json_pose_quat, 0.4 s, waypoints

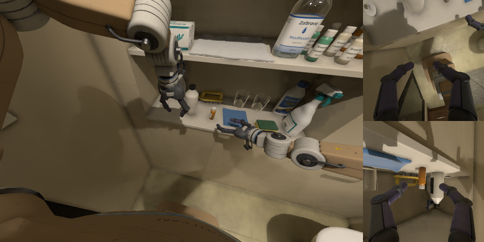R 540 -95 68, 68 59 -44, -65 76 1, 69, tips 0 -43 146, 0 42 147. L 433 131 192, 17 -4 -98, -26 -97 0, 40, tips 0 28 146, 0 -28 147. Camera 98 19 523, 65 17 -74, 25 -97 0
{"right": {"position": [0.540, -0.095, 0.068], "rotation": [0.496, -0.294, 0.795, 0.188], "gripper": 0.069, "thumb": [0.000, -0.043, 0.146], "index": [0.000, 0.042, 0.147]}, "left": {"position": [0.433, 0.131, 0.192], "rotation": [0.011, 0.987, -0.131, 0.088], "gripper": 0.040, "thumb": [0.000, 0.028, 0.146], "index": [0.000, -0.028, 0.147]}}

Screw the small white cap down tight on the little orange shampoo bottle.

{"right": {"position": [0.500, -0.124, 0.087], "rotation": [0.496, -0.296, 0.794, 0.191], "gripper": 0.070, "index": [0.000, 0.043, 0.147]}, "left": {"position": [0.432, 0.130, 0.192], "thumb": [0.000, 0.029, 0.145]}}
